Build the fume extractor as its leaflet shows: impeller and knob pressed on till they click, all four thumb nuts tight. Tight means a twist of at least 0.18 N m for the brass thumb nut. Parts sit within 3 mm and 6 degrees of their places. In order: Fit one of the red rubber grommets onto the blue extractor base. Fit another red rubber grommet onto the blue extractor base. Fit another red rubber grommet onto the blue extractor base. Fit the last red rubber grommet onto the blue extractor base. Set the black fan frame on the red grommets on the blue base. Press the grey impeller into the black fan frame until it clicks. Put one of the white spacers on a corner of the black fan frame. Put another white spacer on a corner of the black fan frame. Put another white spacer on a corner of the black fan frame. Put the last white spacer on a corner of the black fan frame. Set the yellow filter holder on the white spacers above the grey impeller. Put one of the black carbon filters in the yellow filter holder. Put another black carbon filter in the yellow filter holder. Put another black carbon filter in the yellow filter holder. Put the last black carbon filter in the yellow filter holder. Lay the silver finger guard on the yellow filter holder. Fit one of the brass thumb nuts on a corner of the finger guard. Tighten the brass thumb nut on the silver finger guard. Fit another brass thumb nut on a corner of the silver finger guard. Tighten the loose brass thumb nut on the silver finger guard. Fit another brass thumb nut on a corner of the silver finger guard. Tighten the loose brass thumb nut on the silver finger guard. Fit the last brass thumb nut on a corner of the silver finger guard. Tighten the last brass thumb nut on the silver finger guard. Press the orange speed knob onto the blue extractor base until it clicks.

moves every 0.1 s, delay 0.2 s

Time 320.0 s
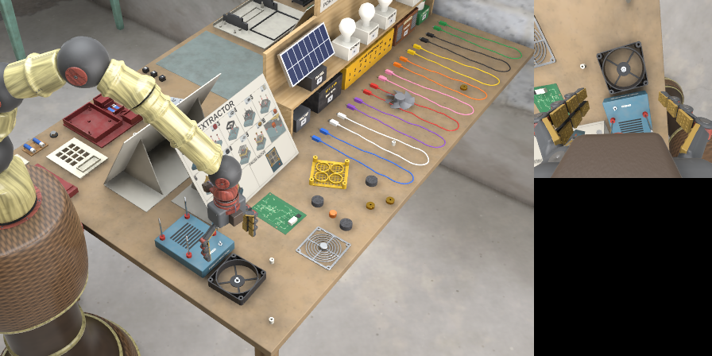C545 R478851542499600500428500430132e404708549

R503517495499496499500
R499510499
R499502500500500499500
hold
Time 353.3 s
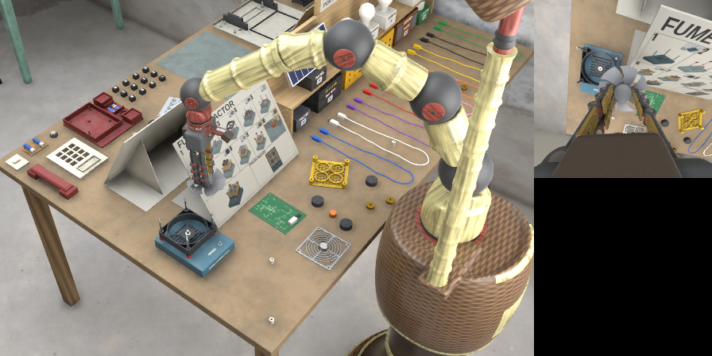C545 R457823581501600501535499594038e549703561

R479528480
R489525489
R498518496
R502508500
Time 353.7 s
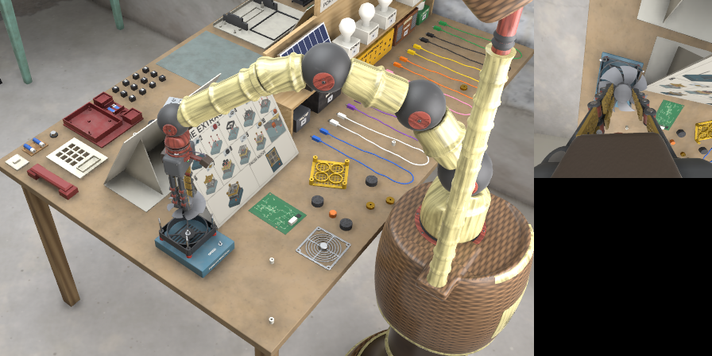C545 R445835570502600501535499594038e538714556

hold
R501498501
hold
hold
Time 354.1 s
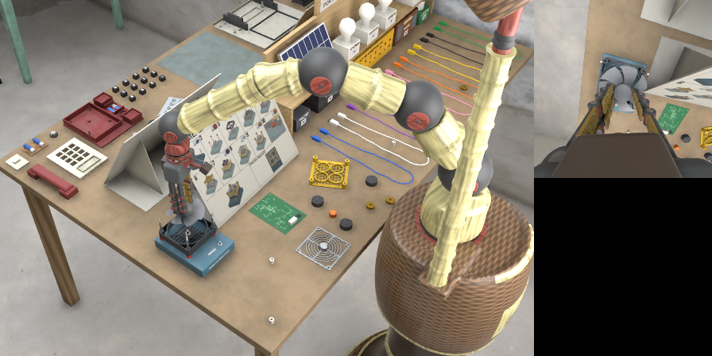C545 R445838569500600500535500594038e536717556

hold
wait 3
R502498501
R503498502
hold
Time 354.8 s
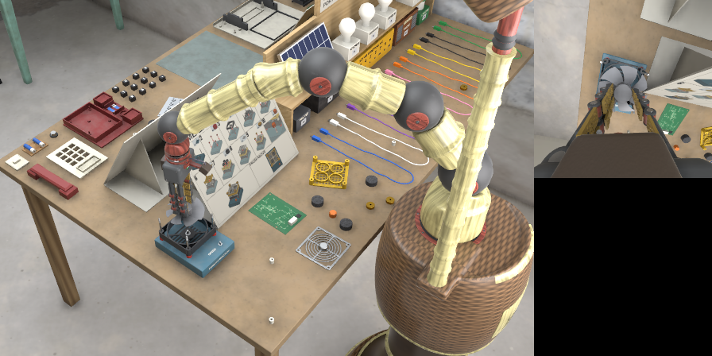C545 R445839569501600500535499594038e536717556

hold
hold
R501499494
R501501490
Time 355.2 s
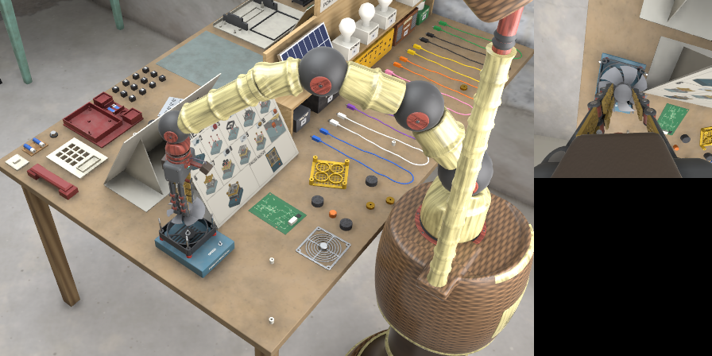C545 R445839570501600500535500594038e536717556

R501506492
R501511498
R502518501
R502523501
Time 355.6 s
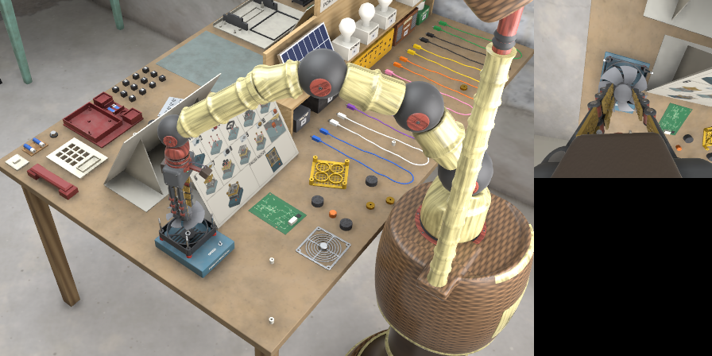C545 R445840567501600501535499594038e535717555

R502522500500500501500
R502518500
R502513500
R502509500
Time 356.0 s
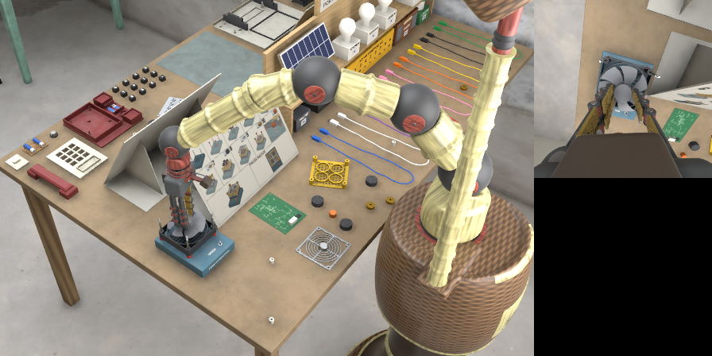C545 R445850567501600500535500594038e533722556

R502506500
R502506500
hold
hold
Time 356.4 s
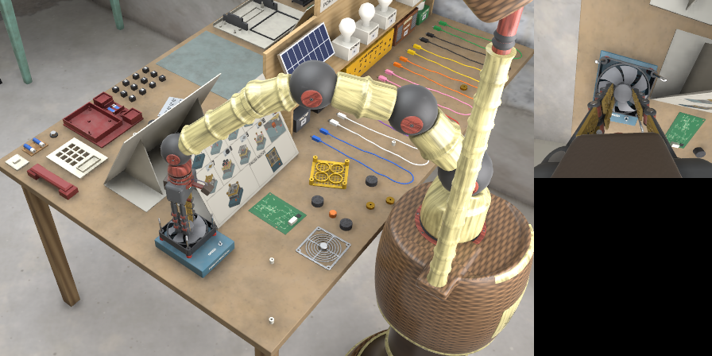C545 R445855567500600500535500594038e531725556

hold
R502498500
R502499500
R501502500
R501506500
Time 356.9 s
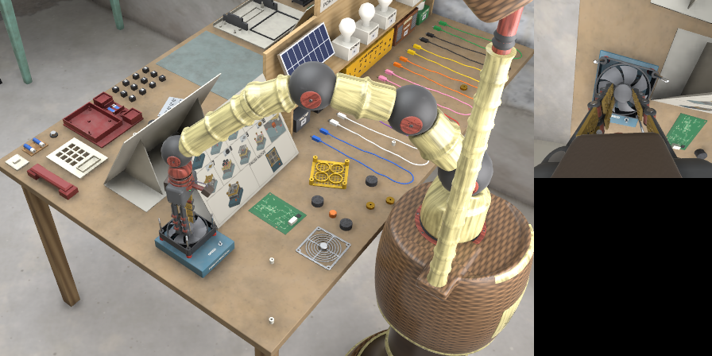C545 R445856567500600500535500594038e531726556

R502508500
R502509500
R502513500
R502517500
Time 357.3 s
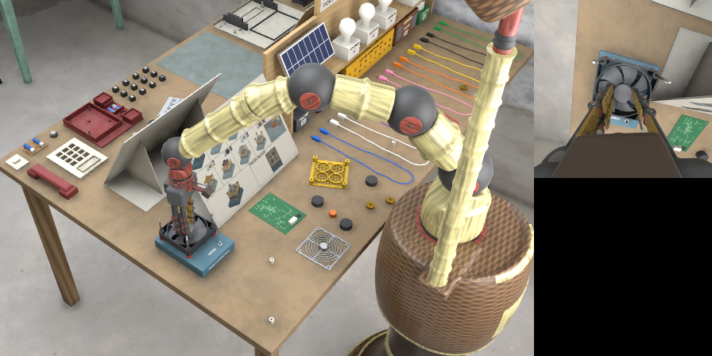C545 R445858567500600500535500594038e530727556

hold
hold
R502511500
R502505500
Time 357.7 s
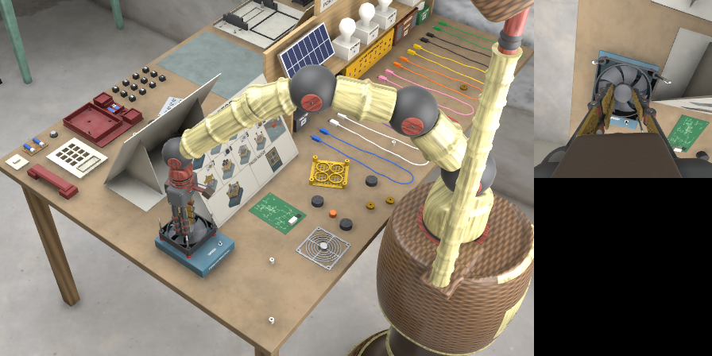C545 R445858567500600500535500594038e529729556

R502499500
R502494500
R502493500
hold
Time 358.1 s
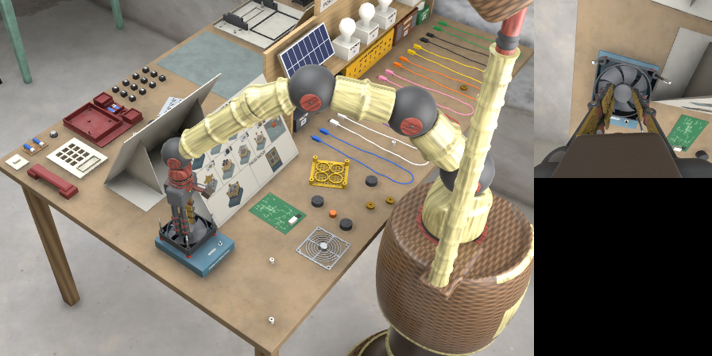C545 R445858567500600500535500594038e530728556

hold
hold
hold
hold
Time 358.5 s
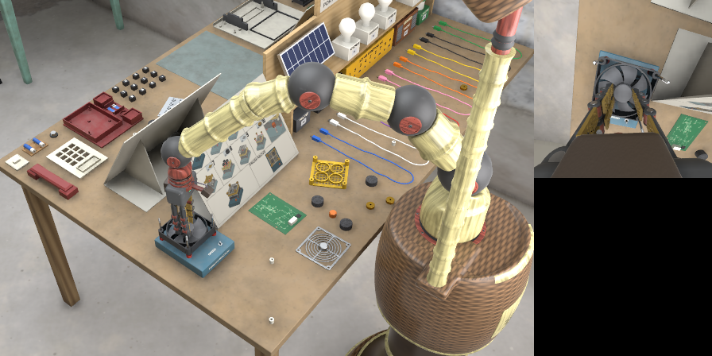C545 R445857567500600500535500594038e531726556

R501500500
R501502500
hold
hold
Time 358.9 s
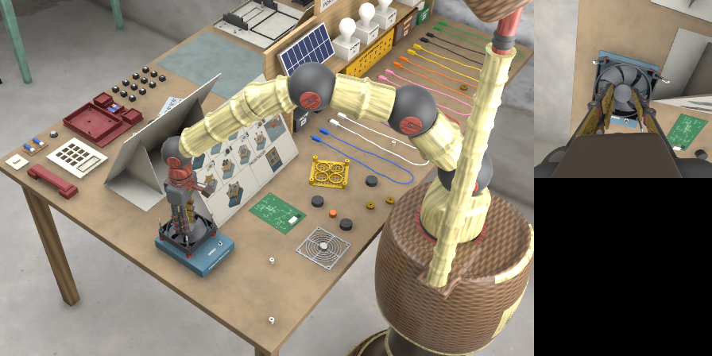C545 R445857567500600500535500594038e531726556

hold
R502498500500500500512
hold
hold
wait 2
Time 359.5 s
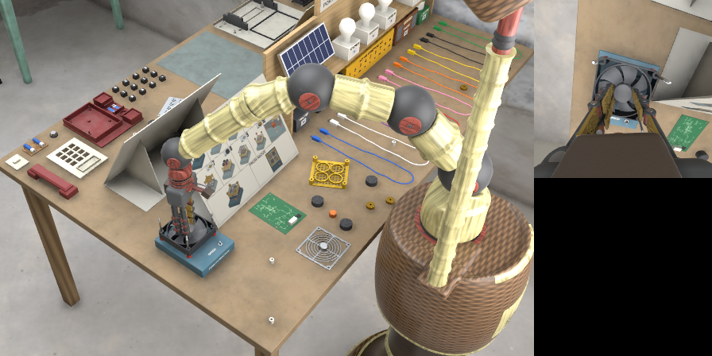C545 R445858567500600500535500594039e530727556

hold
hold
hold
R501488500
R501477500
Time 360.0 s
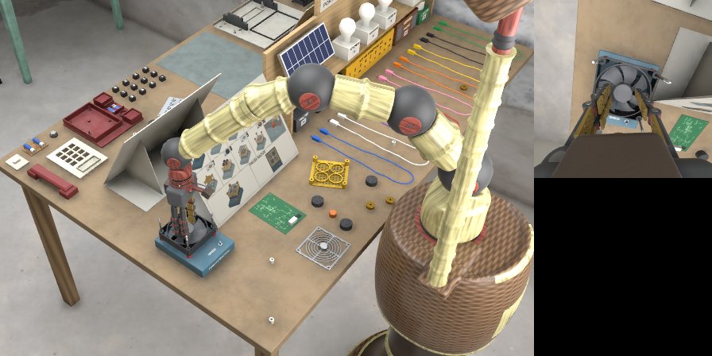C545 R445858567500600500535500594050e530727556

R502464500
R507459499500500500475
R517460496
R530469492
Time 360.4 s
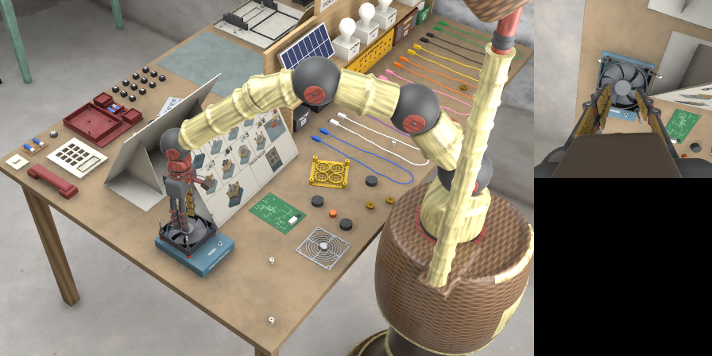C545 R445848567500600500535500594050e533722555

R543483489
R550494487
R552503486
R551508486
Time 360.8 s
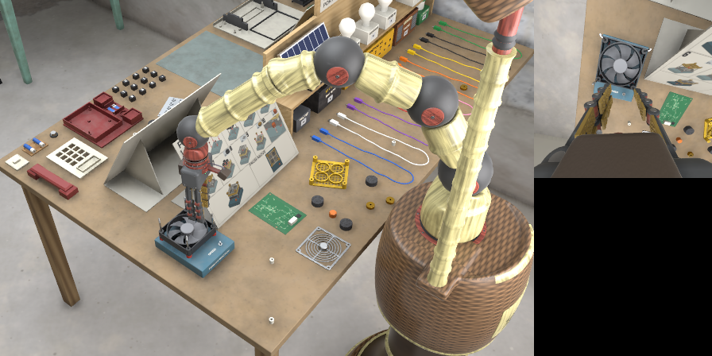C545 R459837563499600501535500594043e544708553

R550513487
R549516487
R548518487
R548519488
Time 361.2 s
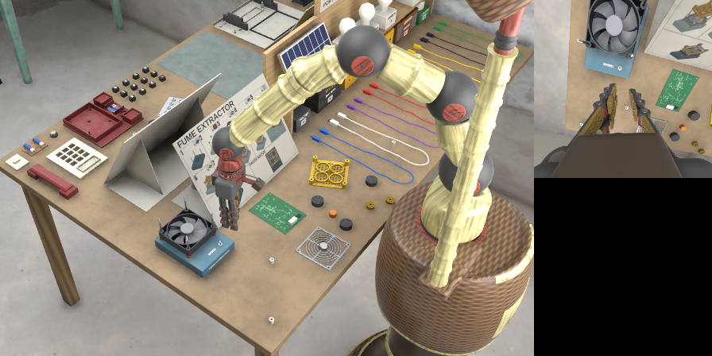C545 R481842558499600501535500594025e555700550

R546518489
R541517489
R527517493
R515517497
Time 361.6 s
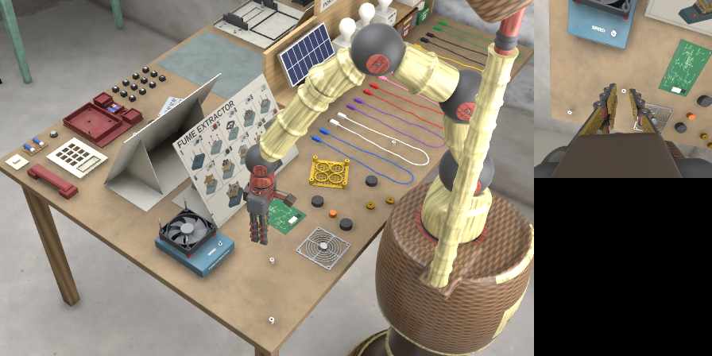C545 R499850553500600501535499594025e562697548

R506510499
hold
hold
hold
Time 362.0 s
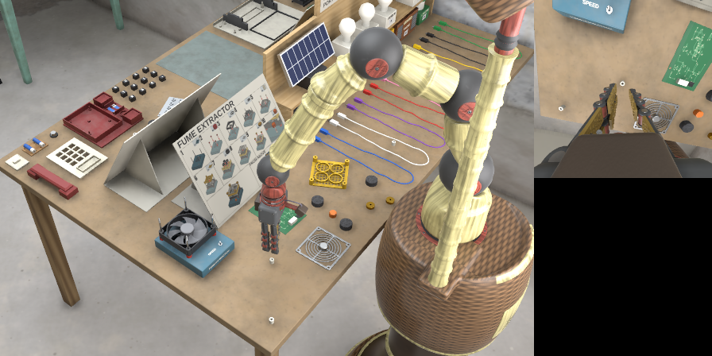C545 R506857551500600501535499594025e561699547

R501506500
R500515501
R500523501
R499527501
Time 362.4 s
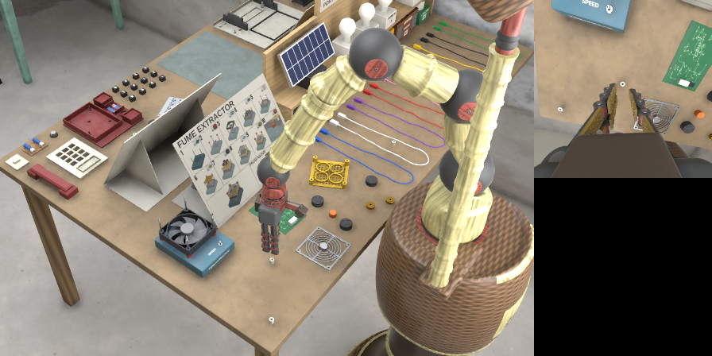C545 R506859551500600500535499594025e561699547

R501526500
R501520500
R502512500
R502507500
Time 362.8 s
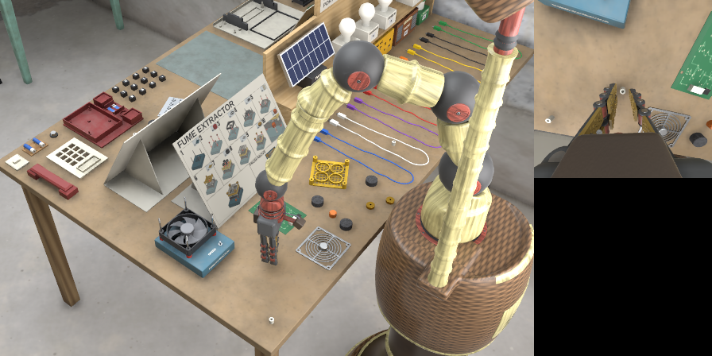C545 R505871551501600500535499594025e553707548

R501502500
hold
hold
R501499500500500500475
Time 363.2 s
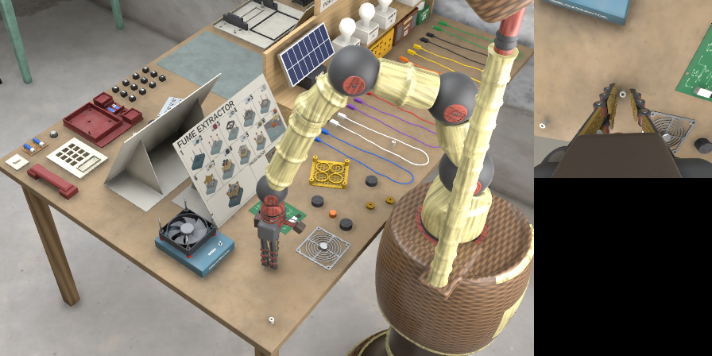C545 R506874551500600501535499594025e551710548

hold
hold
hold
hold
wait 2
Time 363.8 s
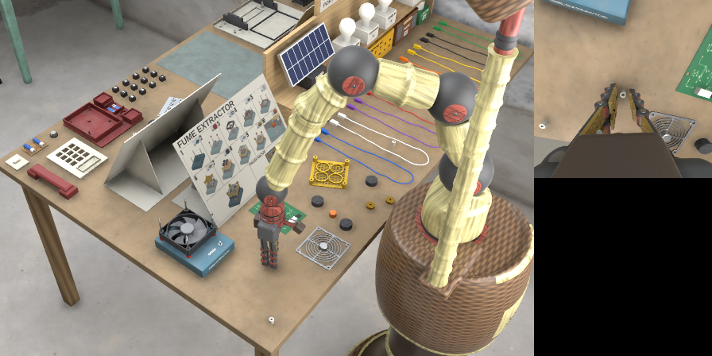C545 R505874551500600501535499594018e551710548

hold
hold
hold
hold
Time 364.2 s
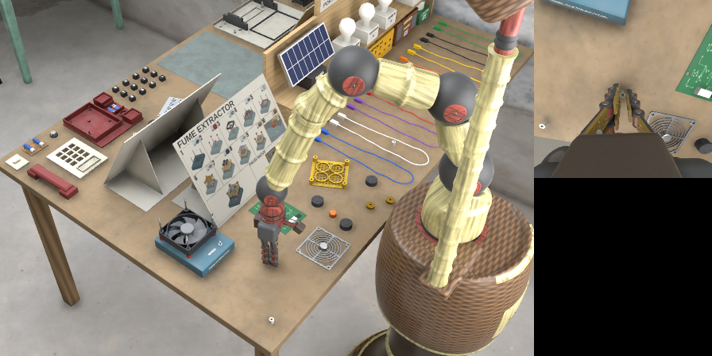C545 R505874551500600501535499594010e551710548

hold
R501489501
R498479502
R490470505
R482466509
